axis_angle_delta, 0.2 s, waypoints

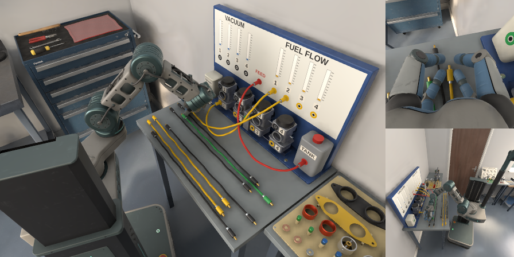R 348 -471 44, 71 8 -70, -42 -75 -51, 31, tips 0 -25 157, 25 0 158, 0 25 158, -25 0 157. Base. Camera -591 -283 800, 70 -14 -70, -26 -96 -7

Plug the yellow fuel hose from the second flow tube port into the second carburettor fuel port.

position: 1.3 -0.2 -0.8; rotation: -0.17 -0.23 -0.96 1.5; gripper: 3.2; thumb: 0.0 0.0 0.0; index: 0.0 0.0 0.0; middle: 0.0 0.0 0.0; ring: 0.0 0.0 0.0
base: 0.0 0.0 0.0
